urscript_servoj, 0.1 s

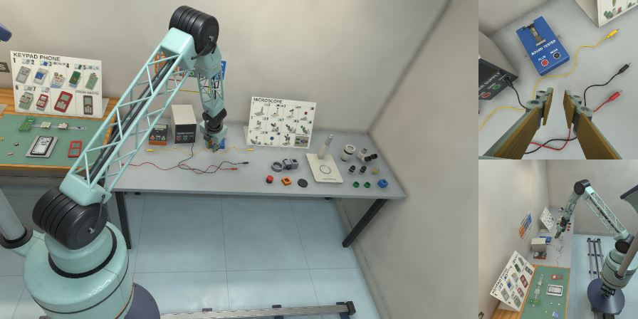R joints 11 50 111 97 9 87, 868 -105 824, 37 8 -92, -20 -97 -17, 26. Torso joints 149. Base. Camera -311 -485 1940, 72 13 -69, 34 -93 17
servoj([0.1843, 0.8645, 1.9329, 1.6894, 0.1513, 1.5265])
rq_move(217)
set_torso([0.149])
set_base([0.000, 0.000, 0.0000])

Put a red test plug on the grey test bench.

servoj([0.1530, 0.8615, 1.9269, 1.7000, 0.0065, 1.6603])
set_base([0.000, 0.000, 0.0002])
